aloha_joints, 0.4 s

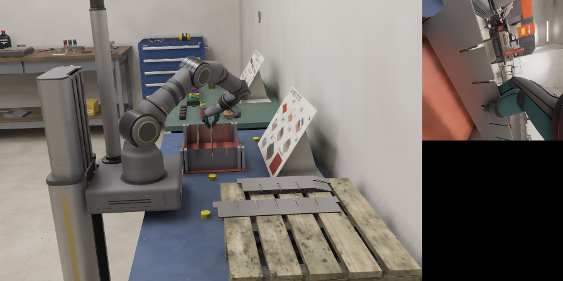R joints -33 50 21 72 -146 -74 26, 293 445 920, -6 49 -87, -100 1 8, 0, tips 13 35 104, 20 45 106, 5 46 105. Torso joints 532. Base. Camera 241 -1305 1444, 3 95 -32, 100 -4 -3
[-0.575, 0.864, 0.364, 1.248, -2.544, -1.300, 0.462, 0.00, 0.013, 0.035, 0.104, 0.020, 0.045, 0.106, 0.005, 0.046, 0.105, 0.532, 0.000, 0.000, 0.000]

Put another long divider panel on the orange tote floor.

[-0.611, 0.907, 0.301, 1.259, -2.501, -1.270, 0.398, 0.00, 0.014, 0.052, 0.097, 0.018, 0.035, 0.102, 0.004, 0.037, 0.100, 0.532, 0.000, 0.000, 0.000]
